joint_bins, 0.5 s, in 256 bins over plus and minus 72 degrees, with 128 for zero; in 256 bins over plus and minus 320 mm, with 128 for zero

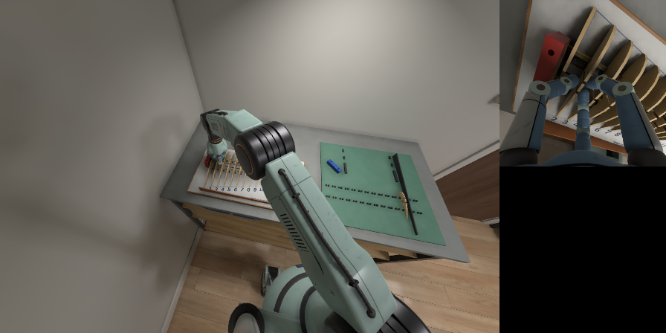R joints -43 64 56 0 56 134, 479 474 55, -1 6 -100, -2 -100 -6, 11, tips 0 -16 147, 11 7 146, -11 7 146. Torso joints 319. Base. Camera 37 224 737, 53 11 -84, 20 -98 0

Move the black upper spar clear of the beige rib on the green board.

128 126 129 128 129 128 24 128 128 128 128 128 128 127 128 128 128 128 128 128
